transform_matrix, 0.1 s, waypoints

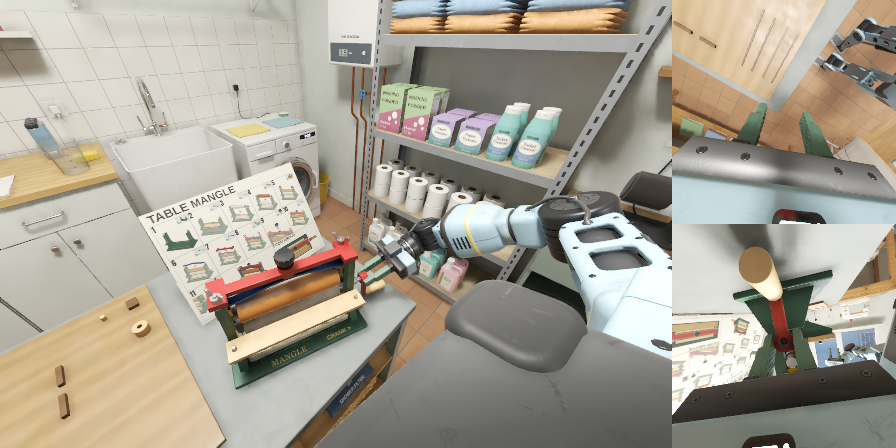R 449 -371 86, 17 92 -35, -98 18 -2, 25. L 306 344 327, 0 0 -100, -89 -46 0, 47. Base. Head -36 37. Camera 138 -51 588, 65 -47 -60, -59 -81 0
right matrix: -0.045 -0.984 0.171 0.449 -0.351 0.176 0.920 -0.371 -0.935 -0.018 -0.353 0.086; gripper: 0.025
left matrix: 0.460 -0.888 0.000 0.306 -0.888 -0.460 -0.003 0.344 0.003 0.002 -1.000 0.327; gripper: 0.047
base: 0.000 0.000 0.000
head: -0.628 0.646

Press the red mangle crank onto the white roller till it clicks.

right matrix: -0.046 -0.984 0.171 0.452 -0.351 0.176 0.919 -0.356 -0.935 -0.018 -0.354 0.086; gripper: 0.016
left matrix: 0.460 -0.888 0.000 0.306 -0.888 -0.460 -0.003 0.344 0.003 0.001 -1.000 0.327
head: -0.622 0.646
